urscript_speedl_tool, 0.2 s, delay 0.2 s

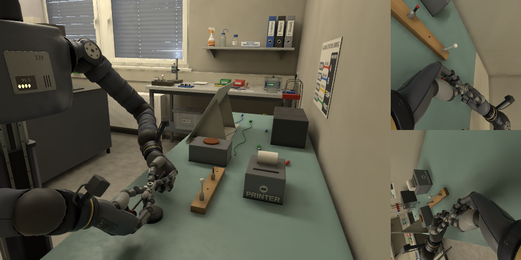R -115 314 493, 27 1 96, 59 79 -17, 10, tips 15 35 124, 24 59 125, 6 60 125, -10 41 57, -22 42 51. L -96 315 558, -20 0 -98, -83 -53 17, 4, tips 15 -37 124, 24 -55 125, 6 -57 125, -10 -43 56, -22 -42 50. Camera 1244, 1 29 96, 100 -2 0

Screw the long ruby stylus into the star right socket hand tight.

speedl(in_tool([-0.004, -0.001, -0.001, 0.01, -0.02, -0.95]), a=5) # right
rq_move(255) # right
set_thumb([0.000, 0.000, 0.000]) # right
set_index([0.000, 0.006, 0.001]) # right
set_middle([0.000, 0.020, 0.000]) # right
set_ring([0.000, 0.000, 0.000]) # right
set_little([0.000, 0.000, 0.000]) # right
speedl(in_tool([0.000, 0.000, 0.000, 0.00, 0.00, 0.00]), a=5) # left
rq_move(255) # left
set_thumb([0.000, 0.000, 0.000]) # left
set_index([0.000, 0.000, 0.000]) # left
set_middle([0.000, 0.000, 0.000]) # left
set_ring([0.000, 0.000, 0.000]) # left
set_little([0.000, 0.000, 0.000]) # left
